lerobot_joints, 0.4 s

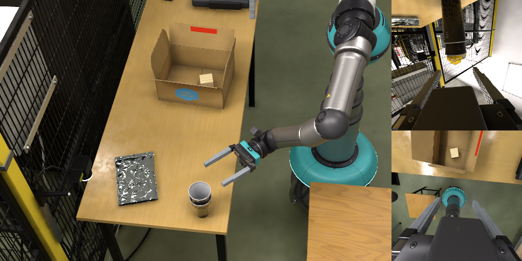R joints 113 22 -82 100 -65 102 -98, 337 -11 363, 0 0 -100, 0 -100 0, 80. L joints 46 79 -97 105 145 86 135, 400 528 161, 72 70 5, -70 72 0, 80. Torso joints 225. Camera 194 1522 1603, 16 -62 -77, -98 -15 -8
{"right_j1.pos": 113.3, "right_j2.pos": 22.4, "right_j3.pos": -81.7, "right_j4.pos": 99.9, "right_j5.pos": -65.2, "right_j6.pos": 102.4, "right_j7.pos": -98.1, "right_grip.pos": 100, "left_j1.pos": 46.1, "left_j2.pos": 79.1, "left_j3.pos": -97.0, "left_j4.pos": 104.7, "left_j5.pos": 145.0, "left_j6.pos": 86.2, "left_j7.pos": 135.5, "left_grip.pos": 99, "t1.pos": 225.0}

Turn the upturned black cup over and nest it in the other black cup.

{"right_j1.pos": 113.3, "right_j2.pos": 22.4, "right_j3.pos": -81.7, "right_j4.pos": 100.0, "right_j5.pos": -65.2, "right_j6.pos": 102.4, "right_j7.pos": -98.1, "right_grip.pos": 100, "left_j1.pos": 46.4, "left_j2.pos": 80.2, "left_j3.pos": -96.6, "left_j4.pos": 106.5, "left_j5.pos": 144.9, "left_j6.pos": 86.7, "left_j7.pos": 134.5, "left_grip.pos": 99, "t1.pos": 225.0}
